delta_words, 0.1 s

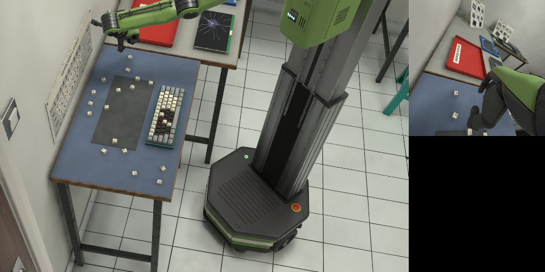R -165 1384 1499, 2 100 1, 51 -2 86, 20, tips 17 23 107, 17 71 108, 7 43 74, -10 40 66. Base. Camera 1517, 8 79 61, 99 -10 0

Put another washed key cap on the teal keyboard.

R down 14 near 1 open 1t500500500i500500500m500500500r500500500 B500500500
